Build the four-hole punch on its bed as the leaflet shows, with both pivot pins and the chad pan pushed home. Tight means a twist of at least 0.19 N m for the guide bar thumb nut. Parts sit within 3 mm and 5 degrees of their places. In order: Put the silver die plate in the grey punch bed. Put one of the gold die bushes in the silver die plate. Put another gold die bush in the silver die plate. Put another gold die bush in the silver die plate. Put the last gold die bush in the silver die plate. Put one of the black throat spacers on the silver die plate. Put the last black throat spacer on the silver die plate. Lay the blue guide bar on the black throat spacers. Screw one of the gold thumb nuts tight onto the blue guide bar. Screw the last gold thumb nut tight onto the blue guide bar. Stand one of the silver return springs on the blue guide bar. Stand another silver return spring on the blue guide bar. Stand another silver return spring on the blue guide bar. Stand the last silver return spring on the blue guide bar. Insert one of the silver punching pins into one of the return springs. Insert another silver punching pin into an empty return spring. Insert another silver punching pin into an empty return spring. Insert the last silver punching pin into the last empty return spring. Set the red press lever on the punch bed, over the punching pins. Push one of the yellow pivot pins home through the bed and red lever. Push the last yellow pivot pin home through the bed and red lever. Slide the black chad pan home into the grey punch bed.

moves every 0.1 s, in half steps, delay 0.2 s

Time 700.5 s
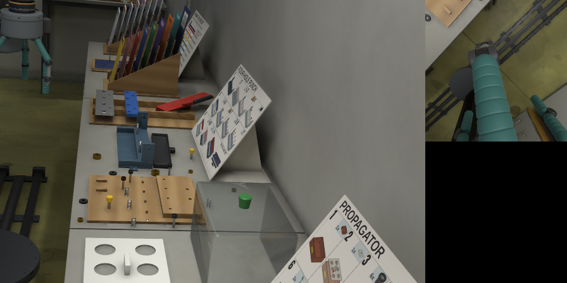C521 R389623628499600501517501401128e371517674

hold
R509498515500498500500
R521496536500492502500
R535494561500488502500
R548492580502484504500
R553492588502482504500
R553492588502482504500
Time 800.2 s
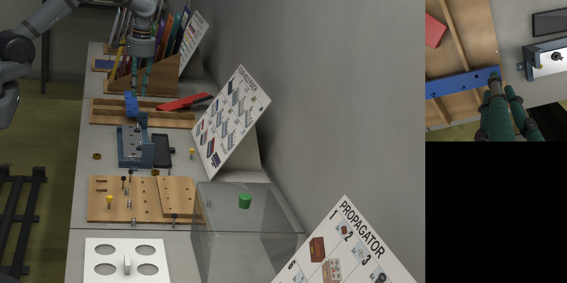C521 R451660767499600499563500423029e404568736

R492504521500500500540
R484512549500500500540
R476518572500500500540
R473520586500500498540
R473520590500500498536
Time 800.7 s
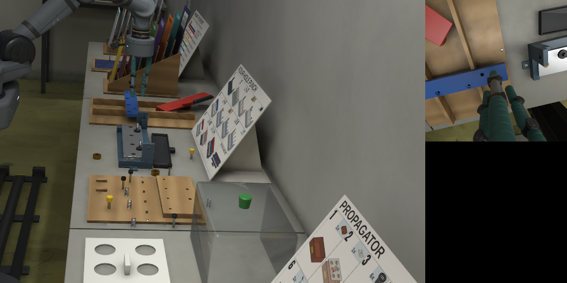C521 R449661772499600499564500423036e404570739

R473520588
R481522567
R489522543
R494514520
hold
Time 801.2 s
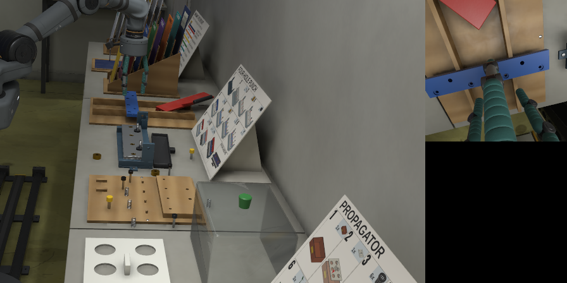C521 R442667795500600498563499423080e403583754

hold
hold
R500524502
R500546502
R500548500
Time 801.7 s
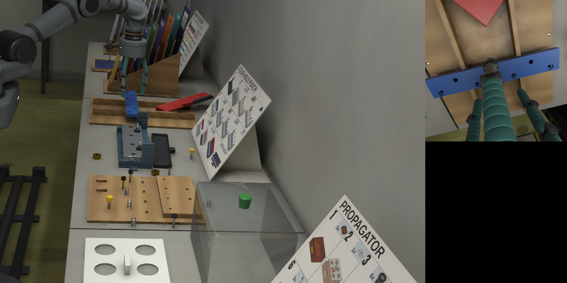C521 R441668797500600499563499423080e403583754

R500536500502500500500
R500518500
R500506500
hold
R500500500500500500477
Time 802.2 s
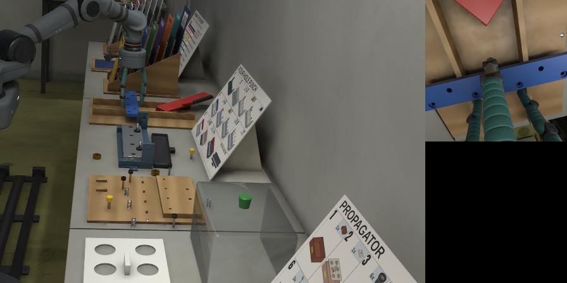C521 R441678797500600500563500423080e403586755

hold
hold
hold
hold
hold
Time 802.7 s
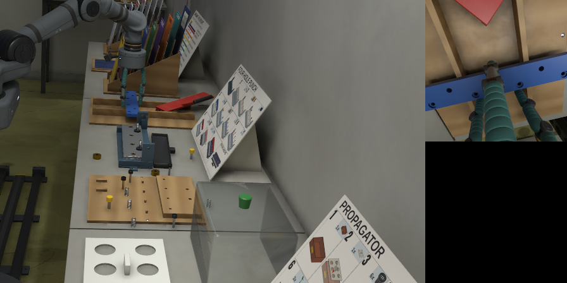C521 R441678797500600500563500423066e403586755

hold
hold
hold
hold
R500474500
R500446496
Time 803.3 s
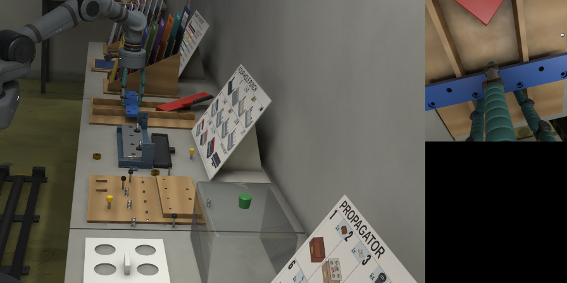C521 R441678797500600500563500423066e403586755

R504422476
R508420450
R514444423500500500500e488442451
R517476405
R516494397
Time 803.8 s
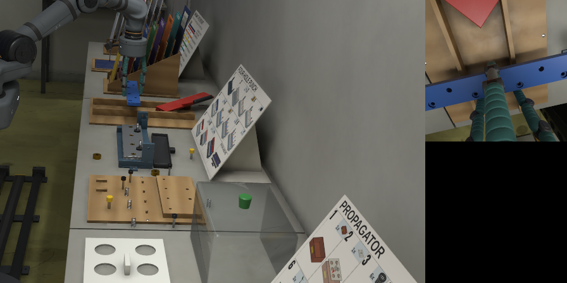C521 R442665792500600500564500423066e402577750

R516498395
R516500393
R516500395
R516498397
R516498397
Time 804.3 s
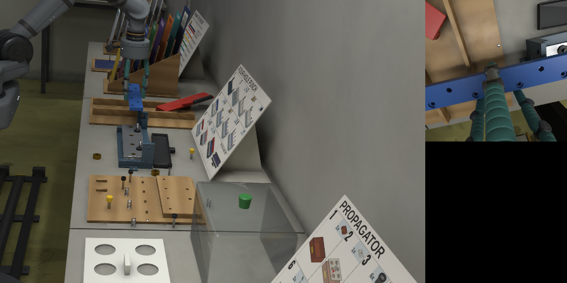C521 R447662762500600501564501423066e401563731

R516500395
R516500395
R516498397
R516498397
R516498397498500500500e508496454
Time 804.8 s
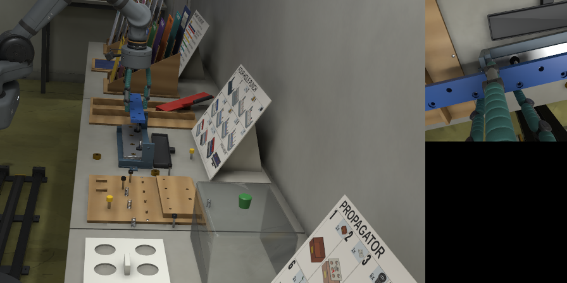C521 R451663734500600501564501423066e403558716

R516500401
R510506425
R508512448
R504510474
hold
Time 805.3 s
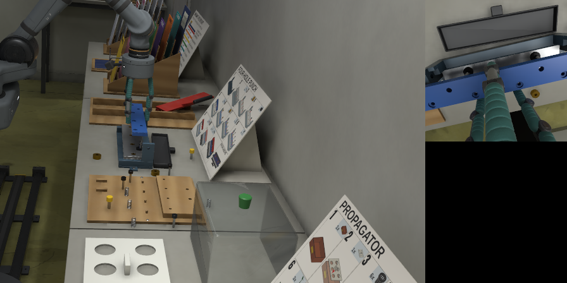C521 R455664709499600500564501423065e406557705

hold
hold
R500510500
R500522498
R500522498
